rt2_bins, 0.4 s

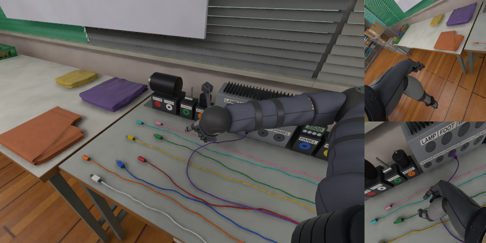R 520 -296 896, 69 33 -64, 4 -91 -42, 18, tips 15 22 125, 15 68 125, 6 43 74, -10 40 66, -22 39 60. L 389 478 1223, 0 0 -100, -100 0 0, 96, tips 15 12 123, 21 -106 124, 4 -106 125, -13 -107 122, -28 -104 102. Base. Head -28 38. Camera 126 -40 1304, 69 -37 -62, -47 -88 0

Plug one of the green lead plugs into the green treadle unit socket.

0 162 158 116 100 127 161 255 128 137 126 129 123 126 128 128 126 128 128 126 128 128 126 128 128 128 128 128 128 0 128 128 128 128 128 128 128 128 128 128 128 128 128 128 128 128 128 128 128 128
